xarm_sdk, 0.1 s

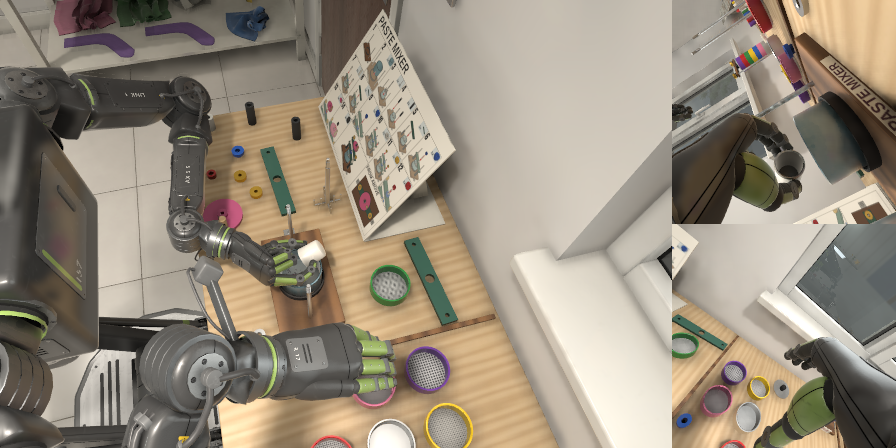R 420 -278 322, 19 0 -98, 98 0 19, 96, tips 15 -12 123, 21 106 124, 4 106 125, -13 107 122, -28 104 102. L 435 -6 107, 98 14 -17, -14 99 1, 33, tips 15 -24 125, 24 -71 126, 7 -71 125, -10 -43 56, -22 -42 51. Base. Camera 366 -435 916, 15 51 -85, 97 -26 2
right.set_servo_cartesian([419.9, -277.7, 321.9, 168.9, 0.1, 90.1])
right.set_gripper_position(850)
right.move_thumb(15.0, -12.1, 123.1)
right.move_index(21.1, 105.7, 124.2)
right.move_middle(4.0, 106.4, 125.3)
right.move_ring(-12.5, 106.7, 121.6)
right.move_little(-28.2, 104.4, 102.2)
left.set_servo_cartesian([435.3, -6.4, 107.3, 175.6, 80.1, -176.4])
left.set_gripper_position(289)
left.move_thumb(15.5, -23.6, 124.7)
left.move_index(24.1, -71.4, 125.6)
left.move_middle(6.6, -71.1, 124.9)
left.move_ring(-10.0, -42.7, 56.2)
left.move_little(-22.1, -42.1, 50.6)
base.move(0.0, 0.0, 0.0)

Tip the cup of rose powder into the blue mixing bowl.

right.set_servo_cartesian([420.0, -278.0, 321.5, 168.9, 0.2, 90.1])
right.move_thumb(14.9, -12.0, 123.1)
right.move_index(21.1, 105.6, 124.3)
right.move_ring(-12.6, 106.7, 121.6)
right.move_little(-28.2, 104.3, 102.2)
left.set_servo_cartesian([439.7, -5.5, 106.7, 178.2, 70.9, -173.9])
left.set_gripper_position(156)
left.move_thumb(16.7, -37.6, 121.6)
left.move_index(22.3, -64.5, 124.0)
left.move_middle(6.2, -66.0, 122.8)
left.move_ring(-10.1, -43.0, 56.1)
left.move_little(-21.4, -41.3, 50.9)
